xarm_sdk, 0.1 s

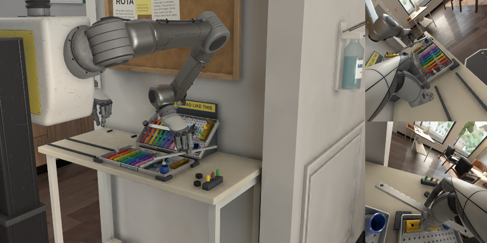R 493 -169 62, 10 -10 -99, -45 -89 5, 4, tips 17 37 122, 19 64 123, 7 48 68, -11 47 60. L 469 249 116, 0 0 -100, -2 100 0, 4, tips 16 -35 134, 17 -61 136, 7 -49 68, -11 -47 61. Camera -645 -1021 545, 77 59 -25, 60 -80 -1
right.set_servo_cartesian([492.8, -169.3, 61.8, 177.3, -7.5, -26.3])
right.set_gripper_position(29)
right.move_thumb(17.4, 36.6, 121.8)
right.move_index(18.9, 64.2, 123.4)
right.move_middle(6.7, 48.5, 67.8)
right.move_ring(-11.5, 46.8, 60.2)
left.set_servo_cartesian([468.9, 248.7, 116.0, -179.8, 0.2, -178.9])
left.set_gripper_position(30)
left.move_thumb(16.0, -35.3, 134.2)
left.move_index(17.3, -61.3, 136.2)
left.move_middle(6.9, -49.0, 67.5)
left.move_ring(-10.7, -47.1, 60.5)

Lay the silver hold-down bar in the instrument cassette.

right.set_servo_cartesian([477.2, -101.0, 61.0, 177.2, -7.0, -48.8])
right.set_gripper_position(0)
right.move_thumb(17.2, 41.7, 120.1)
right.move_index(19.7, 58.9, 120.8)
right.move_middle(6.7, 47.7, 68.3)
right.move_ring(-11.6, 46.9, 60.2)
left.set_servo_cartesian([469.7, 249.0, 116.8, -179.7, 0.3, -178.9])
left.set_gripper_position(33)
left.move_thumb(15.9, -35.0, 133.8)
left.move_index(17.4, -60.2, 135.7)
left.move_ring(-10.6, -47.2, 60.5)
